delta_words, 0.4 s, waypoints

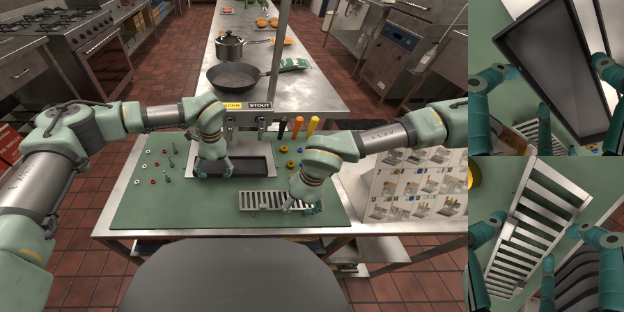R 195 543 280, 0 100 0, 1 0 -100, 68, tips 0 -60 146, 27 20 145, -27 20 145. L -66 517 401, 0 100 -1, -1 1 100, 84, tips 0 66 145, 34 -23 146, -36 -23 146. Base. Head 0 48. Camera 1383, 0 75 67, 100 0 0

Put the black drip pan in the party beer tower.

R right 0 tipaway 0 close 15t500527498i498482496m501482496 L right 9 down 7 away 16 tipaway 1 close 15t500471499i493520496m506519496 B500500500
